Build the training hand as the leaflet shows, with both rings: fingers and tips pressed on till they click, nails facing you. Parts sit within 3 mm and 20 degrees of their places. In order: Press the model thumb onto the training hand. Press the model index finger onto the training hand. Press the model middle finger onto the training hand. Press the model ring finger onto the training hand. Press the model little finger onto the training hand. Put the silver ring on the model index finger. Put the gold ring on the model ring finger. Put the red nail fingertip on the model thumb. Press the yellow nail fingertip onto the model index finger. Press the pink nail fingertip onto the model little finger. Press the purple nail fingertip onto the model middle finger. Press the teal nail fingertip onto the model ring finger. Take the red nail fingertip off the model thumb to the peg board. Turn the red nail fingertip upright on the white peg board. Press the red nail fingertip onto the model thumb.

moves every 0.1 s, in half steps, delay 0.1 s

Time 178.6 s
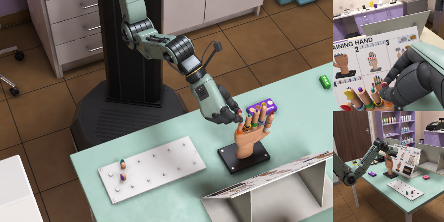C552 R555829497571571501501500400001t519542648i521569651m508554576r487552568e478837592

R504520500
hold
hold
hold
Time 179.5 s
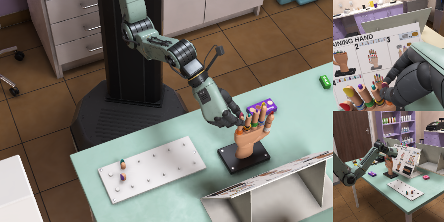C552 R556832497571571500500500400000t519542649i522569650m508554576r487552568e477838593

R500508500
R500508500
R500510500
R500510500
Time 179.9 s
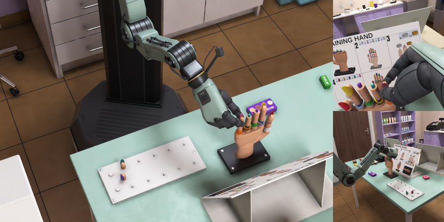C552 R556833497571570500500500400000t520542649i522569650m508554576r487552568e477838594

R500510500
hold
hold
hold
R502508500t502523491i504476490
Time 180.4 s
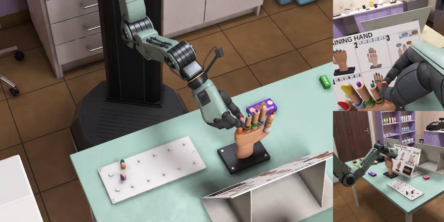C552 R556834497571570500500500400000t521542649i522569650m508554576r487552568e477838594

R502510500t502525490i504475489
R500514500
R500518500t502525491i502474489
R504516496
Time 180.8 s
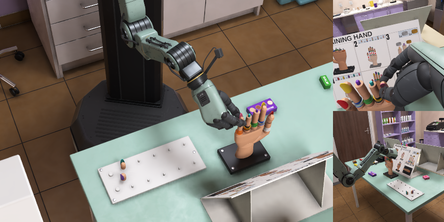C552 R555835498571570500500500400000t521542648i532567650m508554576r487552568e476838595

R504520496
R504524496t505525491
R504526498
hold
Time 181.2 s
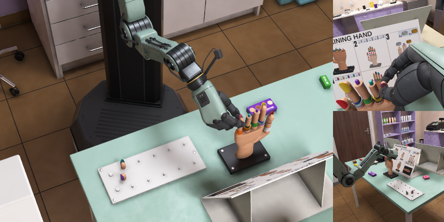C552 R555836497571570500500499400000t522542648i527568651m508554576r487552568e476839595

R504516500
R504512498
R504506498
R504502500
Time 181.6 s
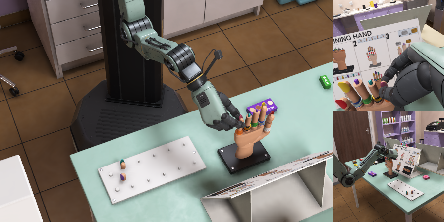C552 R555836497571570500500500400000t522542648i527568651m508554576r487552568e476839595

R504498500
R504496498
Rt505525491i499474488
R502496500
